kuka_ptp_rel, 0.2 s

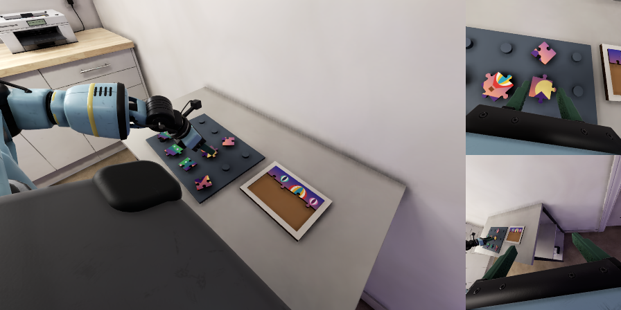R joints 43 65 42 131 106 -100 -148, 359 -377 356, 62 46 -63, 31 -89 -34, 110. L joints 109 94 -102 118 -110 40 20, 459 464 54, 55 -12 -83, -21 -98 0, 54. Torso joints 413. Base. Head 44 45. Camera 169 57 502, 51 49 -71, 70 -72 0

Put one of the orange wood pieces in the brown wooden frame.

R: PTP_REL {A1 0.02, A2 0.00, A3 0.07, A4 0.06, A5 0.05, A6 -0.03, A7 0.07}
L: PTP_REL {A1 -0.43, A2 0.12, A3 -0.35, A4 -0.32, A5 -0.51, A6 -0.84, A7 0.44}
